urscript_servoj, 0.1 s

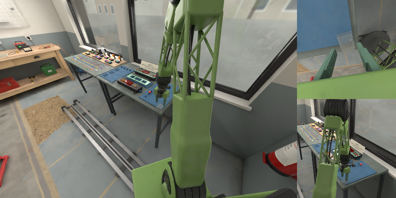R joints 10 23 137 0 21 42, 564 -89 888, -1 0 -100, -78 -63 1, 60. Torso joints 546. Base. Head -16 42. Camera 20 172 1474, 71 -20 -67, -28 -96 0
servoj([0.1730, 0.3961, 2.3880, -0.0066, 0.3641, 0.7261])
rq_move(109)
set_torso([0.546])
set_base([0.000, 0.000, 0.0000])
set_head([-0.2794, 0.7346])

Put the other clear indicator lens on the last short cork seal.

servoj([0.1731, 0.4172, 2.3944, -0.0082, 0.3378, 0.7264])
set_base([0.000, 0.000, -0.0001])
